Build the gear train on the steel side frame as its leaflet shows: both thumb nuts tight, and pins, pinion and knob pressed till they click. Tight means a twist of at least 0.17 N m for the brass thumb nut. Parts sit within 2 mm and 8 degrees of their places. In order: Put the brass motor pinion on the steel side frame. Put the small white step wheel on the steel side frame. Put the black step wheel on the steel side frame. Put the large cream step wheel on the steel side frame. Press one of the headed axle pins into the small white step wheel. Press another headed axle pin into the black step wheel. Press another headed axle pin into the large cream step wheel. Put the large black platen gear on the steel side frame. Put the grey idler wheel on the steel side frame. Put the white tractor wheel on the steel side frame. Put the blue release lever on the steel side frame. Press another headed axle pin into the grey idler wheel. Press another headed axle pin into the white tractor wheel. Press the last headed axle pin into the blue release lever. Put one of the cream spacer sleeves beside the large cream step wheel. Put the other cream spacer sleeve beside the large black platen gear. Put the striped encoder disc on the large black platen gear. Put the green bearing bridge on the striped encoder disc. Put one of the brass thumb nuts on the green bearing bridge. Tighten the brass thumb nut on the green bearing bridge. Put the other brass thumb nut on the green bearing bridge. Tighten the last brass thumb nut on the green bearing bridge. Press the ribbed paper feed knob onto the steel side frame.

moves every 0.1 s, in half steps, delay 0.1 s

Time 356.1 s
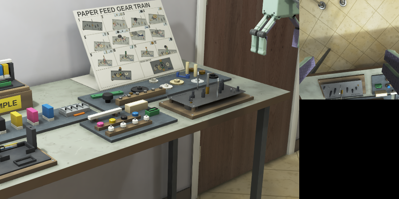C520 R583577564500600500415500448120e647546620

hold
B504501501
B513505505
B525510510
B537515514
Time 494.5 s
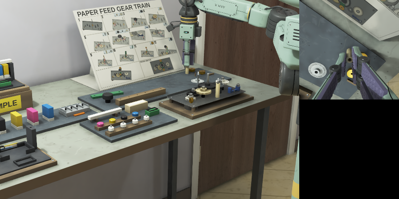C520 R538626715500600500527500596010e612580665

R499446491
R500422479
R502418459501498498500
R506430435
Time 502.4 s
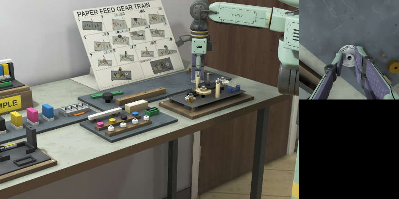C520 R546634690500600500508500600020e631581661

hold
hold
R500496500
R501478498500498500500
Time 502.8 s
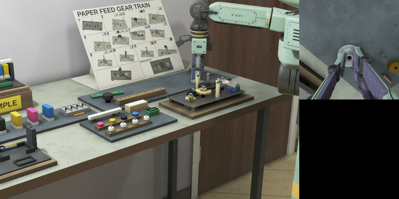C520 R546634690500600500508500600013e631581661

R500456494
R501430477500494500500
R503416457500488500500
R505424430500482500500
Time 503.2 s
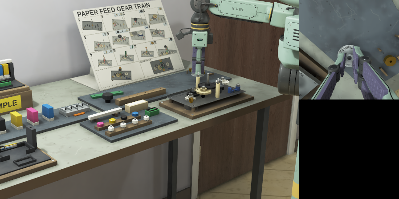C520 R546625688500600500506500600013e631577660

R506444414500478500500
R506462399498474499500
R506476393498472499500
R506484393498472499500
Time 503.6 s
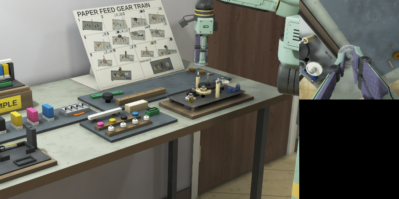C520 R547612670499600501489499599013e635570657

R508488394496474499500
R507492404496476499500
R505496422498480499500
R502504446498486499500
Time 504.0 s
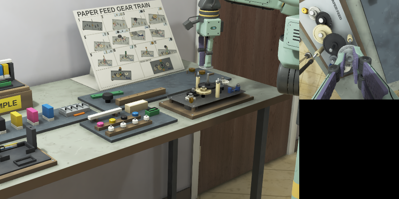C520 R549609648500600501471499596013e637568655

R501510469498492499500
R500508487498496499500
hold
hold
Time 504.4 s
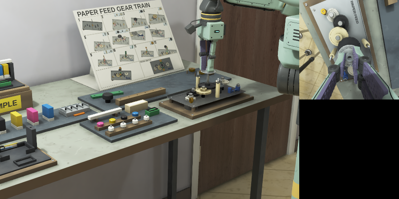C520 R549610640500600500464500593013e636568656

hold
R500504500
R500508500
R500508500
R500508500
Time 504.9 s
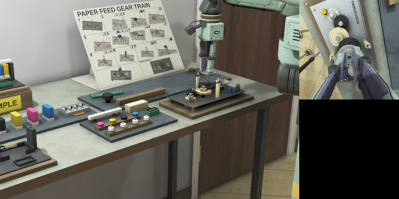C520 R549610640500600500464500593013e636569656

R500508500
R500510500
hold
hold
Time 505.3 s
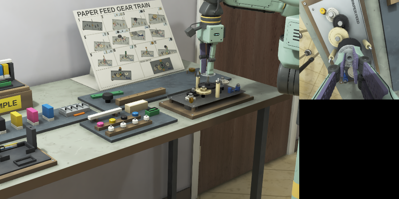C520 R549612640500600500464500593013e636569656

hold
R500516500
R500530500
R500534500
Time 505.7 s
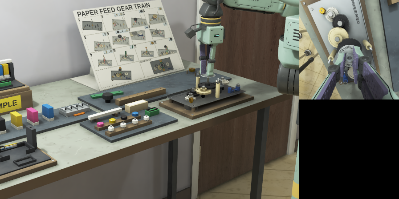C520 R549614640500600500464500593013e636570656

R500528500
R500516500
hold
hold
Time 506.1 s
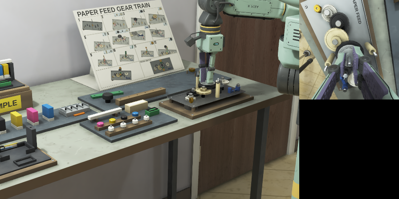C520 R549620640500600500464500593013e637573657

R500502500500500500513
hold
hold
hold
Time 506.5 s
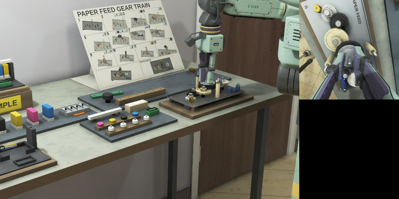C520 R549620640500600500464500593020e637573657

hold
hold
R500490500
R500470500
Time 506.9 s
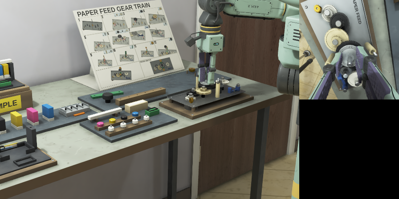C520 R549619640500600500464500593026e637573657

R489448501
R468434503500498500500
R439448506500498500506
R414488509500498500500
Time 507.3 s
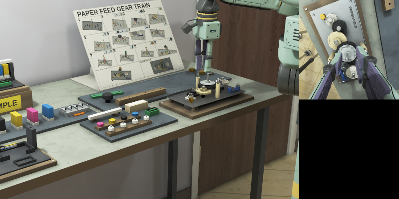C520 R544608641500600500463500593027e633567657

R396516510500496500500
R395528509500496500500
R396530510502496501500
R394530511
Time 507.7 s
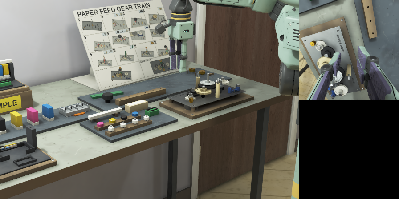C520 R526610643501600499461501592032e613565660

R394530511501496503500
R394532511
R395532509501496503500
R395530509501496503500
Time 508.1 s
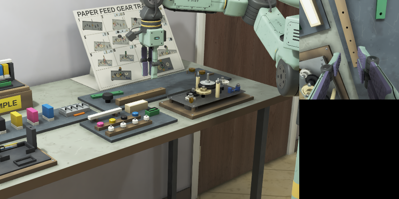C520 R503616645501600500459501591032e590567660

R393532509501496503500
R395532509501496503500
R405530510
R417526510502498501500
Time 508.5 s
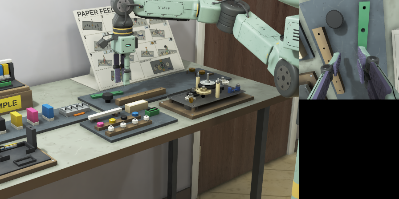C520 R477623647501600499456501590032e569572655

R435524507
R461524503501498503500
R484518503
R495510503
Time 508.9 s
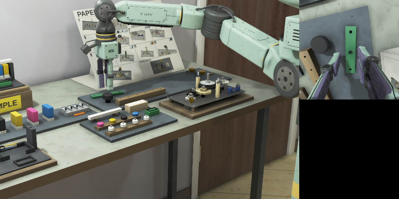C520 R466628648501600500455501589032e555576649

hold
hold
hold
R500512500
R500524500
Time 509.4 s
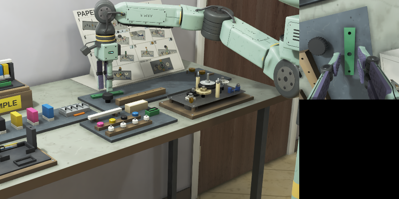C520 R466629648500600500454500589032e555577649

R499528502
R499520502
R500512500
hold
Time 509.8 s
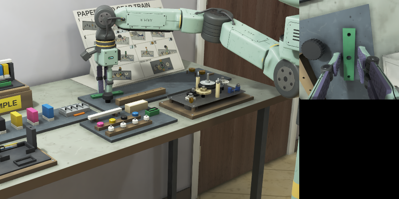C520 R465633648500600500454500589032e556579650

hold
R502500501500500500467
hold
R500500500
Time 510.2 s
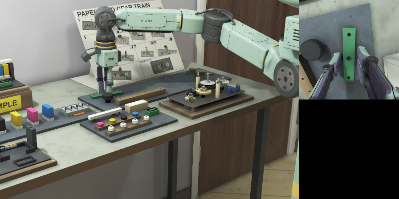C520 R466634648500600500454500589028e556579650

hold
hold
hold
R500496500
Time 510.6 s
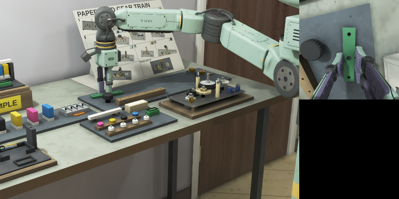C520 R466634648500600500454500589021e556579650

R504480499500498500500
R511462499500494500500
R528456498500482500500
R545458495500472500500
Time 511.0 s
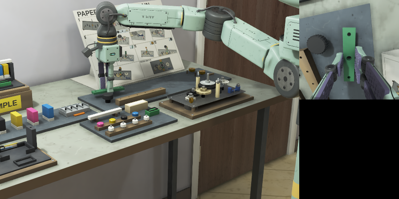C520 R467629648500600500451500587021e557577650

R556472494500466500500
R558482495498464499500
R558488495499464497500
R558486495499464497500
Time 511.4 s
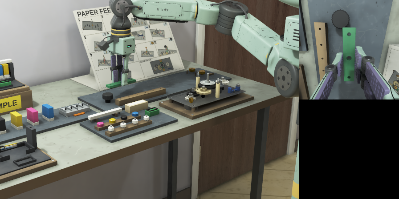C520 R479623647499600500431499572021e568574655

R561486494499462497500
R561488494498462499500
R561488494498462499500
R558488495499464497500
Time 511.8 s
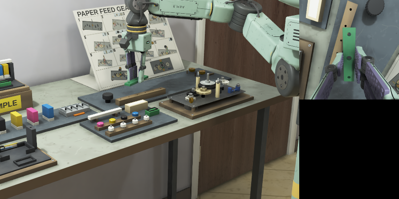C520 R492620646499600500413499550021e579573659

R558488495501464498500
R558488495500464500500
R558486495498464499500
R558486495498464499500
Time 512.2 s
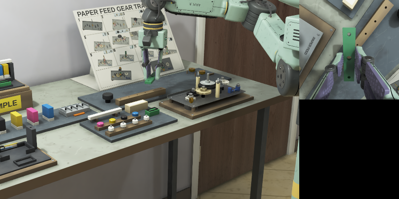C520 R505618644499600501403499524021e591573662

R558488495501464498500
R558488495501464498500e552496501
R558488495499464497500e558480495
R560486496498464499500e558488495
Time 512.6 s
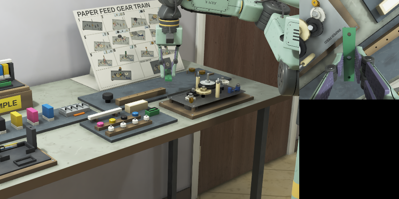C520 R516615643500600501400500500021e603573663

R558486495498464499500e553504498
R559488493498464499500e551508497
R558488495501464498500e556486488
R560486496501464498500e559484485
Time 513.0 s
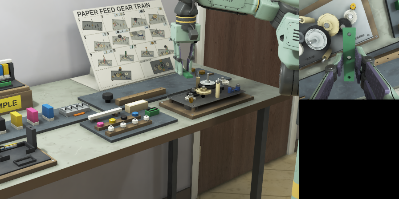C520 R531612642499600500405499470021e615573662

R560486496500464500500e556502488
R558488495498464499500e557500486
R550490495499470497500e548486481
R539494495501474498500e540492485
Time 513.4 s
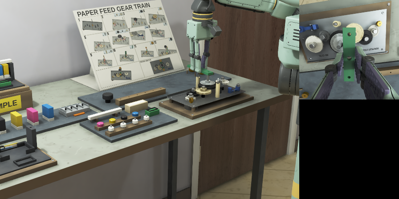C520 R544609641500600500416500445021e628571659

R526502498500482500500
R517510499498490499500
hold
hold
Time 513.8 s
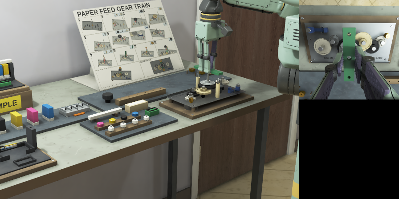C520 R549610641500600500423500436021e635571657

hold
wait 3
R500504500
R501508503
R501510503
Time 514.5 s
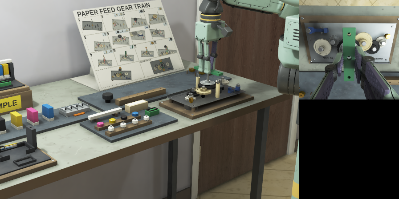C520 R549611641500600500423500436021e635572657

R500508500
R498508499
R500510500
hold
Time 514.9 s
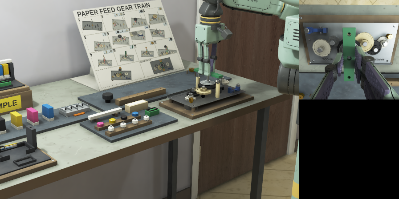C520 R549613641500600500423500436021e635573658

R500502500
hold
hold
R500510500
R500518500
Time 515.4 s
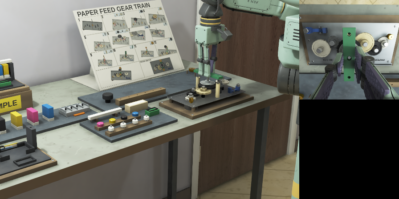C520 R549613641500600500423500436021e635573658

R500522500
R500520500
R500512500
hold
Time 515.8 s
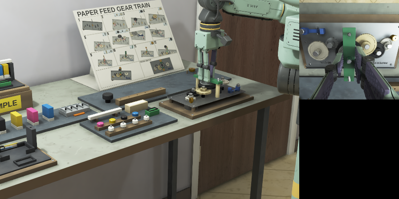C520 R549618641500600500423500436021e635575658

hold
hold
R500504500500500500512
hold
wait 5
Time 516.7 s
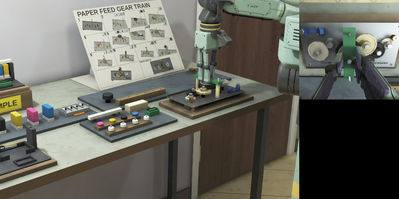C520 R549618641500600500423500436022e635576658

hold
hold
hold
R500488500
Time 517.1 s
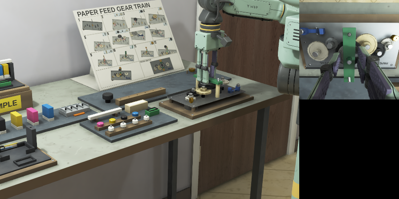C520 R549618641500600500423500436033e636576658

R501470503
R501452517
R502436540e503454482
R503438564500498500503e510446476
